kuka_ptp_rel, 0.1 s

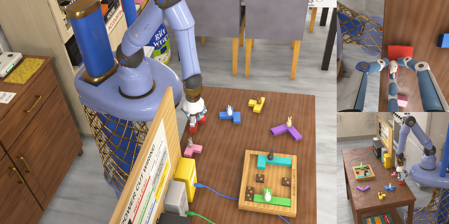R joints -14 31 -5 143 37 16 -28, 298 68 33, -14 10 -99, 99 1 -14, 21, tips 0 -18 146, 17 10 147, -16 9 146. Torso joints 568. Base. Camera 1017 -794 1122, -52 52 -68, 77 63 -11

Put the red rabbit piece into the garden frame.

PTP_REL {A1 0.05, A2 -0.01, A3 0.03, A4 0.02, A5 0.00, A6 -0.02, A7 -0.02}
GRIP(0.0)
SET_thumb({thumb_x 0.0, thumb_y 13.2, thumb_z -4.9})
SET_index({index_x -16.3, index_y -8.8, index_z -7.8})
SET_middle({middle_x 16.2, middle_y -8.8, middle_z -7.8})
